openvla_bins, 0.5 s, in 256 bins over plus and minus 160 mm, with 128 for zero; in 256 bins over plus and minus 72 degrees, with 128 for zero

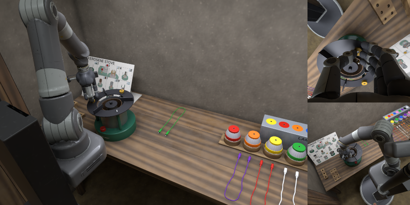R -354 -31 1348, 7 80 60, -25 -57 78, 6, tips 0 -16 176, 30 14 178, 0 12 177, -30 15 178. Base. Camera 1764, -8 -81 -58

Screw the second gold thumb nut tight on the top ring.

128 128 128 136 209 186 24 128 128 128 128 128 128 128 129 128 128 128 128 128 128 128
